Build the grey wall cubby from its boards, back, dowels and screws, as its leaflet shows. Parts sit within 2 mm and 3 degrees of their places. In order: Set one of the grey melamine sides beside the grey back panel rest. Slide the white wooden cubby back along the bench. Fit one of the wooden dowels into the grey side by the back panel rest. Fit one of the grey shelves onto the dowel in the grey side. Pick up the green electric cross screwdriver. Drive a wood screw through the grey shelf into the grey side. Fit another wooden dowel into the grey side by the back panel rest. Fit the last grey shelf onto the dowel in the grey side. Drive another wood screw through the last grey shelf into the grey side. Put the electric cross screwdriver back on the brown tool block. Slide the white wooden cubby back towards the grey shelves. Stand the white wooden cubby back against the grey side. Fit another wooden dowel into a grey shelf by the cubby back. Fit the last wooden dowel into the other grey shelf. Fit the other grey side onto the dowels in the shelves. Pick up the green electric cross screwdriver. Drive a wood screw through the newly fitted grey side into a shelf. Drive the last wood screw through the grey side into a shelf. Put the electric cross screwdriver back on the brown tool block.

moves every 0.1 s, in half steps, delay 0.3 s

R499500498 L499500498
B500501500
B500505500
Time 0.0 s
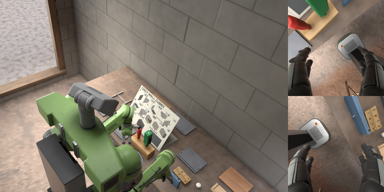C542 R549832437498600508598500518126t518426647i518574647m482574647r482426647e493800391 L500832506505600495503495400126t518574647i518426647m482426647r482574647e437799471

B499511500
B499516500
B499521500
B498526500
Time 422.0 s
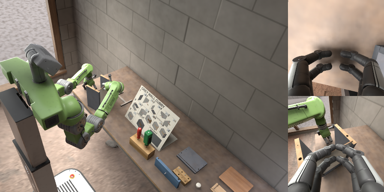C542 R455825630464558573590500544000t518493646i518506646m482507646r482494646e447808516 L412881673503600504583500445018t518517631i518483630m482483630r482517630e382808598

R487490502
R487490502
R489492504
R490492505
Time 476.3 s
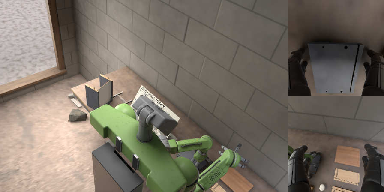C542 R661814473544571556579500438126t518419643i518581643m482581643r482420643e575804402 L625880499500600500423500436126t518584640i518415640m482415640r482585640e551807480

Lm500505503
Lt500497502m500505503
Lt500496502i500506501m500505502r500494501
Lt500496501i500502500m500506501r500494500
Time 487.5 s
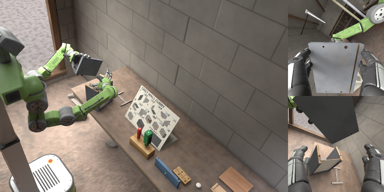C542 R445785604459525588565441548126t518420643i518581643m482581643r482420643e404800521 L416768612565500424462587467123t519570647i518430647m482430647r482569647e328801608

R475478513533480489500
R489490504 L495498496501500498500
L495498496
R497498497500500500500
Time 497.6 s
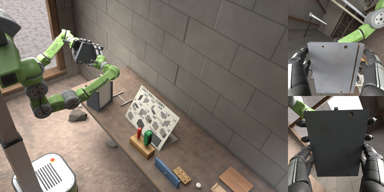C542 R431748620434500575538413532123t518433648i518573647m482573647r482434647e411775534 L420741615565500424463587468126t519579644i518422644m482421644r482578644e333775611

B511500500
hold
hold
hold
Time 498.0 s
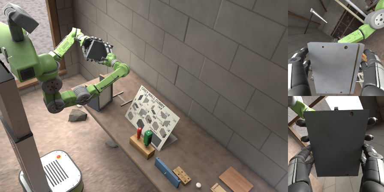C542 R446751632434499575539414533123t518433648i518573647m482573647r482434647e422775543 L435743626565500424461586467126t519579644i518422644m482421644r482578644e344775620

hold
L516508512
hold
hold
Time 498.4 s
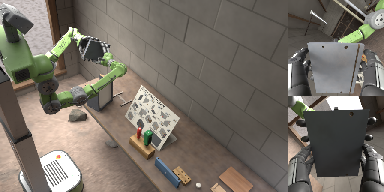C542 R441748628434500575538413532123t518433648i518573647m482573647r482434647e422776543 L429740622565500424462587468126t519579644i518422644m482421644r482578644e344775620

hold
hold
R503496481 L478496510
R520502477498500496500 L471500533
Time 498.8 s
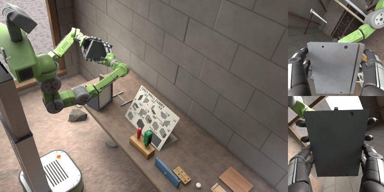C542 R444750631434499575539414533123t518433648i518573647m482573647r482434647e423775543 L433742625564500424461586467126t519579644i518422644m482421644r482578644e344775620

R526524491492498482500t500547500i501434500m501433500r501572489 L468510546497500503500
R521546510485498463500 L466522548493498508500
R513568527475494441500 L465552544486492519500
R507584541467488426500 L463580537478488531500
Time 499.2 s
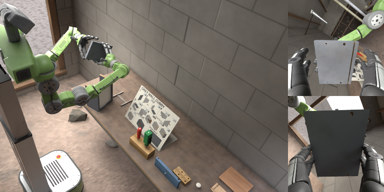C542 R445750626434502575535413534123t518433648i518573647m482573647r482434647e424775542 L427742628565500424462586468126t519579644i518422644m482421644r482578644e343775621

R503590548462482422500 L461596535471488536500
R502596549461478420500 L461602538468486536500
R505598552458474421500 L463604539468486536500
R506600553454470425500 L466604539468486536500
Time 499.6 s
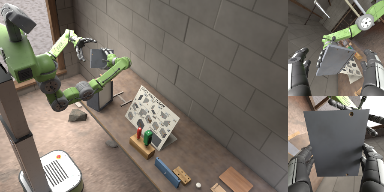C542 R449768634440546566492415552123t518433648i518573647m482573647r482434647e428770549 L421755638570502428450574454126t519579644i518422644m482421644r482578644e338778621

R506598553451466431500 L469602539467484535500
R503596551452464437500e484498558 L468600536468484533500e484510497
R501586541458470448500 L468594533468484531500
R499574528465476461500 L468588531469486529500
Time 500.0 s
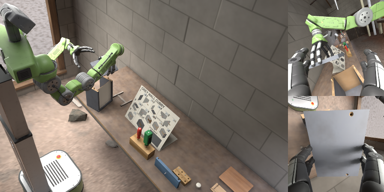C542 R452792644468589532439455565123t518433648i518573647m482573647r482434647e427765566 L413778647577504436441544432126t519579644i518422644m482421644r482578644e332783618

R498558514480486477500 L474582527472486526500
R499544502 L477568523476488521500
R501524496501500496500 L488540511487492512500
hold
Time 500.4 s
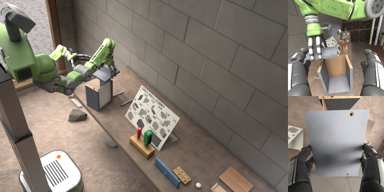C542 R453811652496600499417497556123t518433648i518573647m482573647r482434647e420763584 L407799656582507443443512419126t519579644i518422644m482421644r482578644e329786618

hold
L498498496502500501500
hold
hold
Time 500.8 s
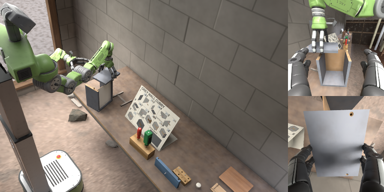C542 R454816652499600499417500556123t518433648i518573647m482573647r482434647e419766585 L405807658584508447447500416126t519579644i518422644m482421644r482578644e328788619

Ri501435500m501433500r501573489
hold
R500496494 L502496494
R501496493 L504496495
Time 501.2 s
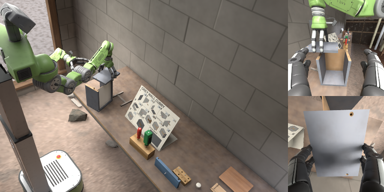C542 R453816652499600499417500556123t518433648i518573647m482573647r482434647e419766585 L404807658584509447447500416126t519579644i518422644m482421644r482578644e328788619

hold
hold
L498498496
hold
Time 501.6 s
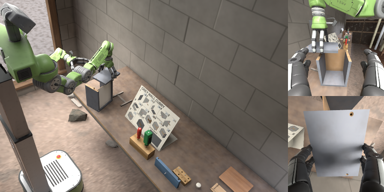C542 R454816652499600499417500556123t518434648i518573647m482573647r482434647e419766585 L405807658584509447446500416126t519579644i518422644m482421644r482578644e328788619

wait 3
Ri501435500m501434500r501573488
hold
R501500498
R506508502
R507516504
R503518500
R500516497
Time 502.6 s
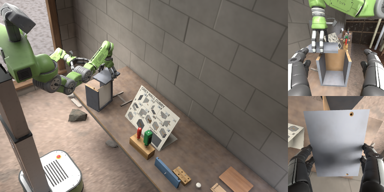C542 R454816652499600499417500556123t518434648i518573647m482573647r482434647e419766585 L405807658584509447446500416126t519579644i518422644m482421644r482578644e328788619

R498518496
R497526495
R498534496
R498542496t500545500i500429498m500428498r500569490
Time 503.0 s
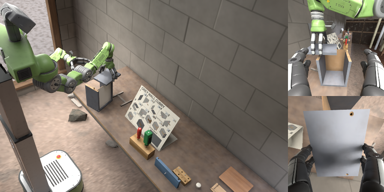C542 R455819654500600499417500556123t518434648i518573647m482573647r482434647e420766586 L405807658584509447446500416126t519579644i518422644m482421644r482578644e328788619

R498546496
R498546493497500503500
hold
hold
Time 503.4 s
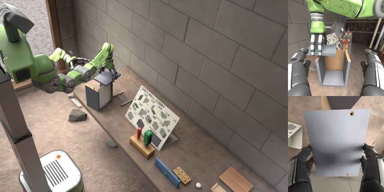C542 R455820654500600500417500556123t518433648i518573647m482573647r482434647e420766586 L404806657584509447446501416126t519579644i518422644m482421644r482578644e329788619

hold
R498546493
R498552493
R497550492
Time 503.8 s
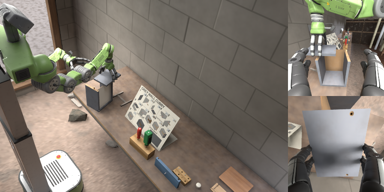C542 R455821654500600501417500556123t518433648i518572647m482572647r482434647e420766586 L404806657584509447446501416126t519579644i518422644m482421644r482578644e329788619

hold
hold
hold
R497550492
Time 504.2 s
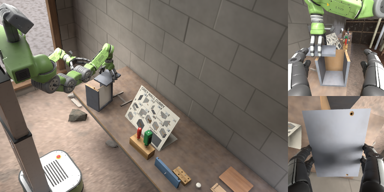C542 R455822654500600501417500556123t518433648i518572647m482572647r482434647e420766586 L404806657584509447446501416126t519579644i518422644m482421644r482578644e329788619

R497554492
hold
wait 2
R497556492
R497560492
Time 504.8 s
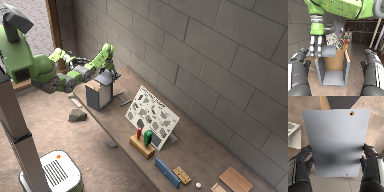C542 R455822654500600501417500556123t518433648i518572647m482572647r482433647e420766586 L404806657584509447446501416126t519579644i518422644m482421644r482578644e329788619

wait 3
R498560490
R498562490
R496564489
hold
